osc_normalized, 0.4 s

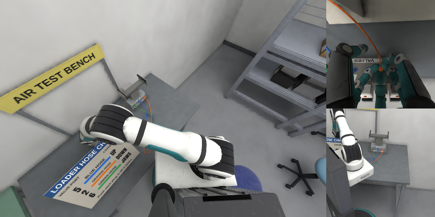R 261 636 912, 21 22 -95, 10 96 25, 44, tips 0 -59 146, 22 -7 147, 10 2 148, 12 -17 93, -10 -6 146. Base. Camera 4 188 1797, 48 -2 -87, -4 -100 0

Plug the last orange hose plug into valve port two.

[0.002, 0.001, 0.000, 0.000, 0.000, 0.000, 0.62, 0.000, 0.000, 0.000, 0.000, 0.000, 0.000, 0.002, -0.010, -0.001, 0.000, 0.000, 0.000, 0.048, -0.037, 0.003, 0.000, 0.000, 0.000]
